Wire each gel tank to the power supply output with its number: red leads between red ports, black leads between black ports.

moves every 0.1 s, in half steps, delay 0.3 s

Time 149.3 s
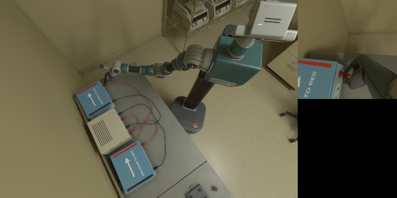C567 R394757394457565437458547577005t514532624i516560626m507545563r490543556l478542551e510722397

R519466512i500505500m500499504r500499504l501498506
R524462515m500498505r500498506
R519472510m500499504r500499505l500499502
Ri500499500r500499503l500500502
Rr500500502
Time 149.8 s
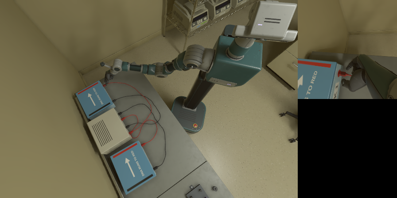C567 R397752396457565437458547577018t514524624i515571625m507544569r490541561l478540556e512723399

Rm499500502
Rr500500501l501499501
hold
R511478505t501494500i500506500e503496512
R530440516t501488500i500511500e511494525
R543412525t500486500i500513500e516494532
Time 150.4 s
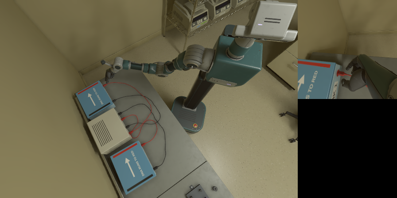C567 R399750397457565437458547577017t515524624i515570625m506543574r490540566l478540559e513723400

R549404530e512490532
R545412527e507488529
R538422522e501488524
R530438516e498490520
R523456513
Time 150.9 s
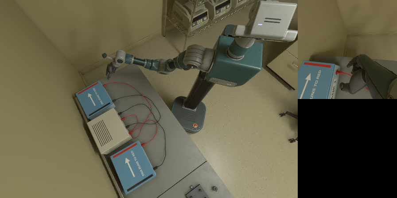C567 R407734401457565437458547578036t515511624i515583625m506543574r490540566l479539560e517722406

R513474506
R506488503
hold
hold
hold
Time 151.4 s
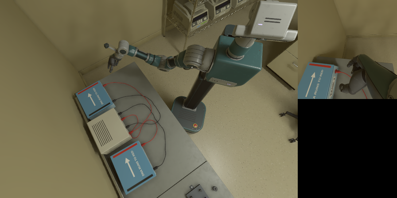C567 R414720406457565437458547577039t515509624i515584625m506543574r490540566l479539560e517720411

hold
hold
hold
hold
hold
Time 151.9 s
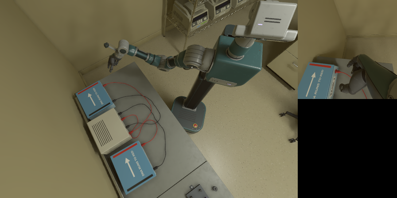C567 R414720406457565437458547577039t515509624i515584625m506543574r490540566l479539560e517720411

hold
hold
hold
hold
hold
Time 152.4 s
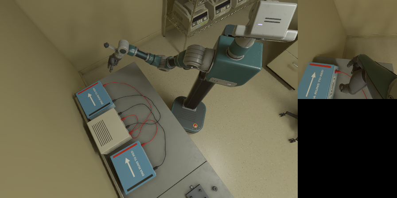C567 R414720406457565437458547577039t515509624i515584625m506543574r490540566l479539560e517720411

done
